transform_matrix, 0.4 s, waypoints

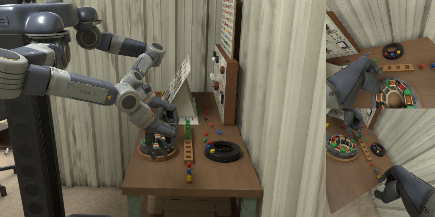R 416 -277 118, 0 0 -100, 82 58 0, 13, tips 15 27 124, 15 67 126, 6 43 74, -10 40 66, -21 39 60. L 434 -7 86, 17 -28 -95, -92 -40 -4, 11, tips 15 -29 124, 15 -65 125, 6 -43 72, -10 -40 65, -21 -40 59. Base. Camera 489 -1177 583, -6 94 -33, 100 6 -1
right matrix: -0.579 0.815 0.000 0.416 0.815 0.579 0.002 -0.277 0.002 0.002 -1.000 0.118; gripper: 0.013; thumb: 0.015 0.027 0.124; index: 0.015 0.067 0.126; middle: 0.006 0.043 0.074; ring: -0.010 0.040 0.066; little: -0.021 0.039 0.060
left matrix: 0.367 -0.915 0.167 0.434 -0.873 -0.401 -0.278 -0.007 0.321 -0.043 -0.946 0.086; gripper: 0.011; thumb: 0.015 -0.029 0.124; index: 0.015 -0.065 0.125; middle: 0.006 -0.043 0.072; ring: -0.010 -0.040 0.065; little: -0.021 -0.040 0.059
base: 0.000 0.000 0.000

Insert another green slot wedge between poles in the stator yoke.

right matrix: -0.579 0.815 0.000 0.416 0.815 0.579 0.001 -0.276 0.001 0.001 -1.000 0.119; index: 0.015 0.067 0.125; middle: 0.006 0.043 0.073
left matrix: 0.022 -1.000 0.000 0.502 -1.000 -0.022 -0.016 0.097 0.016 0.000 -1.000 0.090; gripper: 0.010; middle: 0.006 -0.043 0.074; little: -0.021 -0.039 0.059
